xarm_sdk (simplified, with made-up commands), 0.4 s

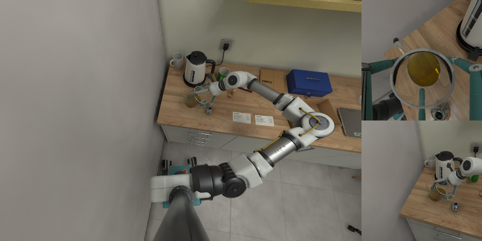R 539 -148 130, 18 58 -80, 25 -81 -53, 99, tips 0 -53 199, 47 30 199, -50 30 199. Camera 81 -14 916, 36 -2 -93, -8 -100 0
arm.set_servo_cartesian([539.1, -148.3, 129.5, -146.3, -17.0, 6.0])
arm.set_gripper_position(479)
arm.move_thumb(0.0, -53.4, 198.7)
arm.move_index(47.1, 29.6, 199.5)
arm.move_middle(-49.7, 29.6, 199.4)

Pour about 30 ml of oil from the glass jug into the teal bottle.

arm.set_servo_cartesian([517.2, -157.6, 122.1, -128.8, -21.5, -5.2])
arm.set_gripper_position(406)
arm.move_thumb(0.0, -20.4, 194.4)
arm.move_index(3.7, 2.0, 189.6)
arm.move_middle(-3.4, 1.5, 189.4)
